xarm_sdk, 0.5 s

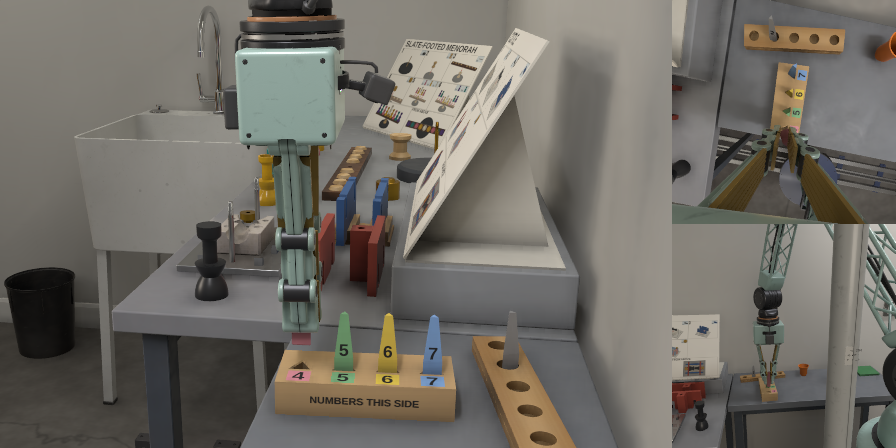R 538 314 99, 2 1 -100, 6 -100 -1, 14. Camera 665 -353 375, -13 95 -28, 99 14 1
arm.set_servo_cartesian([538.2, 314.5, 98.7, -179.4, -1.3, 3.6])
arm.set_gripper_position(67)

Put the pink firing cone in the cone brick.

arm.set_servo_cartesian([538.0, 314.3, 84.1, -179.3, -1.4, 3.6])
arm.set_gripper_position(1)
